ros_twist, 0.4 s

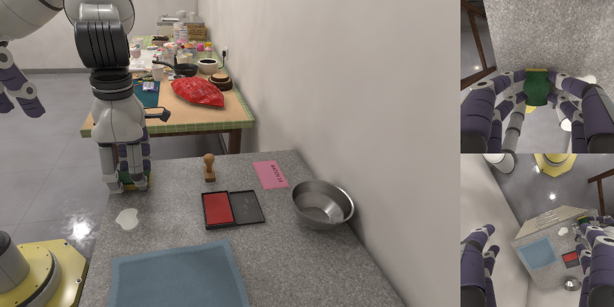R 715 -206 1176, 0 0 -100, -6 100 0, 202, tips 30 -117 235, 29 116 235, -29 116 235, -29 -116 235. L 751 83 896, -1 0 -100, 41 -91 -1, 47, tips 29 36 234, 29 -37 234, -29 -37 234, -29 35 233. Camera 1126 -366 1352, -19 80 -57, 97 26 4

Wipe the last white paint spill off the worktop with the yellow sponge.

right_twist: {linear: {x: 0.000, y: 0.000, z: 0.000}, angular: {x: 0.00, y: 0.00, z: 0.00}}
right_gripper: {position: 0.202}
right_thumb: {thumb_x: 0.000, thumb_y: 0.000, thumb_z: 0.000}
right_index: {index_x: 0.000, index_y: 0.000, index_z: 0.000}
right_middle: {middle_x: 0.000, middle_y: 0.000, middle_z: 0.000}
right_ring: {ring_x: 0.000, ring_y: 0.000, ring_z: 0.000}
left_twist: {linear: {x: 0.042, y: -0.086, z: 0.002}, angular: {x: 0.00, y: 0.00, z: 0.00}}
left_gripper: {position: 0.032}
left_thumb: {thumb_x: 0.000, thumb_y: 0.000, thumb_z: 0.000}
left_index: {index_x: 0.000, index_y: 0.000, index_z: 0.000}
left_middle: {middle_x: 0.000, middle_y: 0.000, middle_z: 0.000}
left_ring: {ring_x: 0.000, ring_y: 0.000, ring_z: 0.000}
